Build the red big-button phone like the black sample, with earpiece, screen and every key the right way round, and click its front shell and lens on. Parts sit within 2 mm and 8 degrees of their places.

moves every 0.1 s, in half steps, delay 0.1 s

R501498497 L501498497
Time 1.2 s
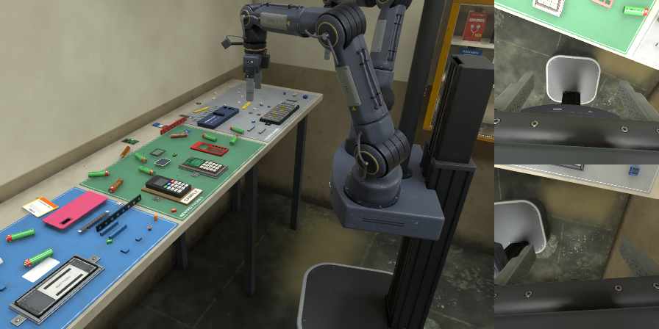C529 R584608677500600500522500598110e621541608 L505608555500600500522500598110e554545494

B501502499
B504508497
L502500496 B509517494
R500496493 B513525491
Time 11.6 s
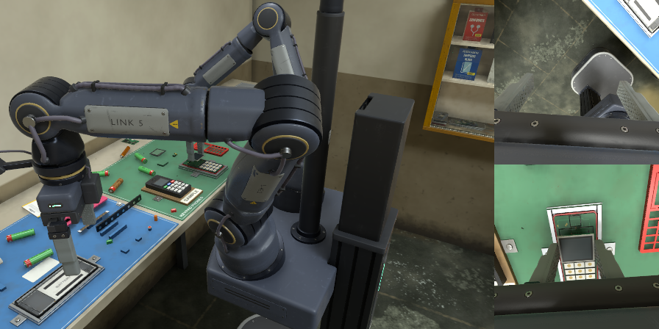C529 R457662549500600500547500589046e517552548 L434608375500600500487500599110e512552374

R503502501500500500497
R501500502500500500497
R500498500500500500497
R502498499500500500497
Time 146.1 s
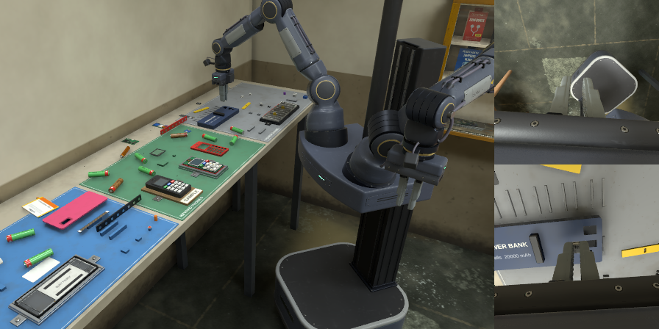C529 R474656668500600500544500590008e526554632 L589631437500600500420500560015e650559484

R505500366500450500500
R505498366499450498500
R506498367499450498500
R505500370498452501500
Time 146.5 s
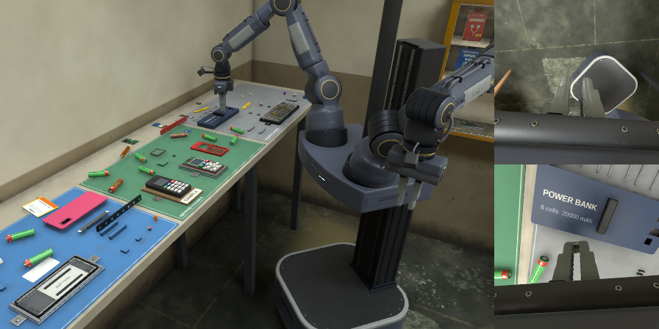C529 R475656640500600501508499600008e533548626 L589631437500600500420500560015e650559484

R504500368498452501500
R505498370499452498500
R504498368499452498500
R504500368500452500500
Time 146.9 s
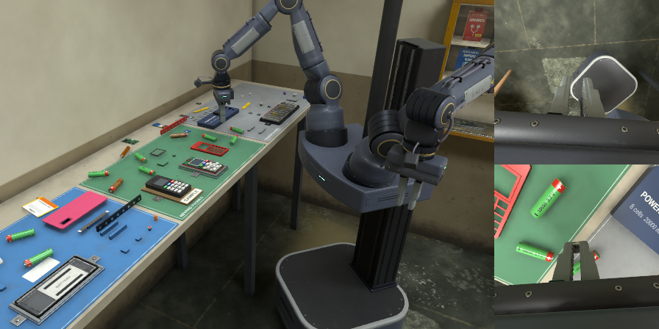C529 R476656611500600500472500596008e534546620 L589631437500600500420500560015e650559484

R506500367498452501500
R504500368498452501500
R504500368499450498500
R504500368499450498500
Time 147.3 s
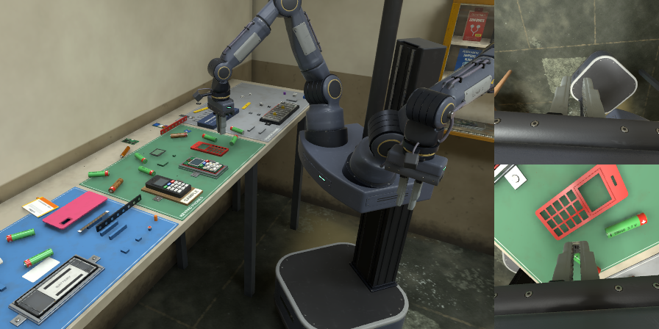C529 R476656583500600501440499580008e531547611 L589631437500600500420500560015e650559484

R506500367498452501500
R505504370498454501500
R504514383498460501500
R503524406500472500500e477528435
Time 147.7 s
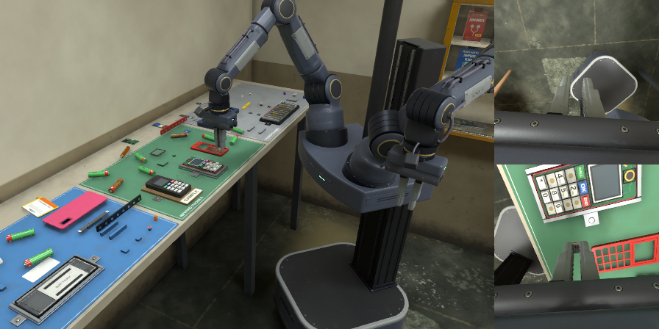C529 R477657555500600500416500555008e525551598 L589631437500600500420500560015e650559484

R502528443500486500500e484522453
R503526476e489516474
R502516496497500499500e494508492
hold
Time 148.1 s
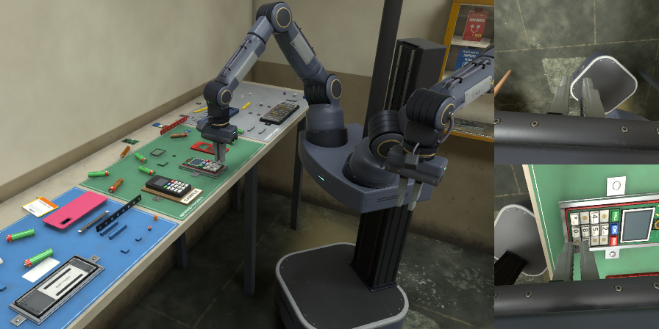C529 R478663544500600501411500546008e521556588 L589631437500600500420500560015e650559484

hold
hold
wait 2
R502498506
hold
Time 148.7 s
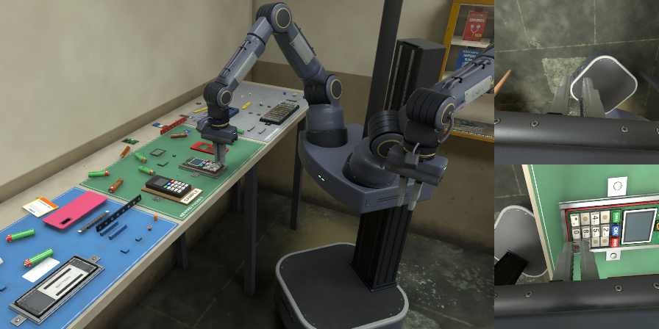C529 R478663544501600500412500547008e521556587 L589631437500600500420500560015e650559484

R501500504
hold
hold
R499502503
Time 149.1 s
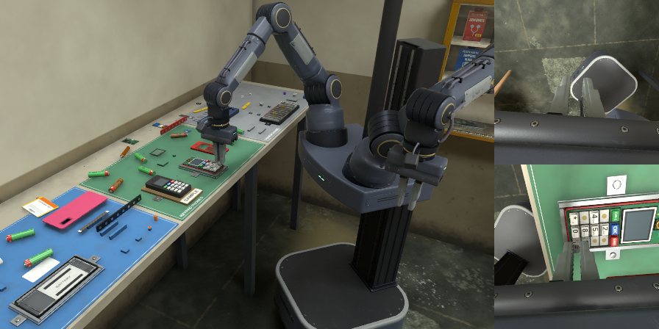C529 R477663544501600500412500547008e521556588 L589631437500600500420500560015e650559484

R499506503
R501508502
R501508502
hold
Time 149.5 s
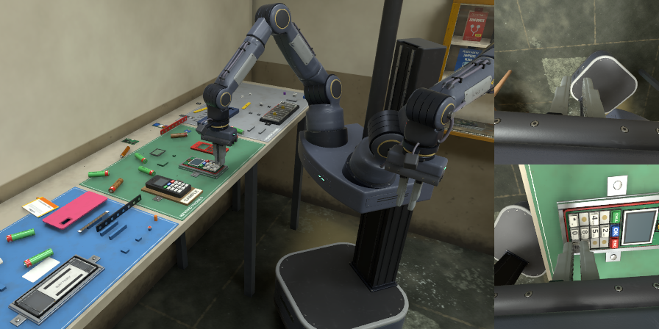C529 R477665544501600500411500547008e520556587 L589631437500600500420500560015e650559484

hold
hold
R501498502498500501511
hold
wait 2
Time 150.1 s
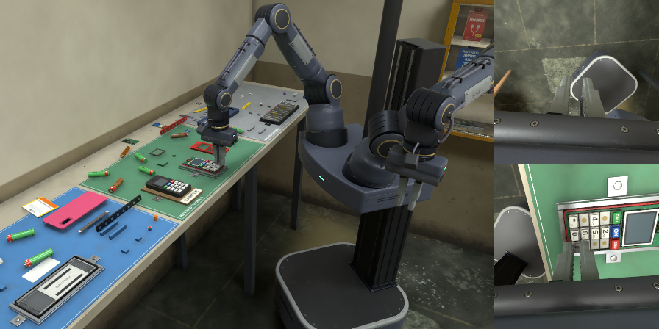C529 R477665544500600500412500547008e520557587 L589631437500600500420500560015e650559484

hold
hold
R502490506
R503474508
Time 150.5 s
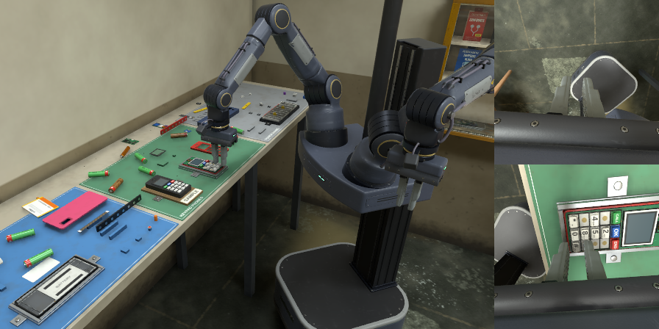C529 R477665544500600500411500547019e520557587 L589631437500600500420500560015e650559484

R509462530500508500500
R519460570500526500500
R526468606500544500500
R531482622500558500500
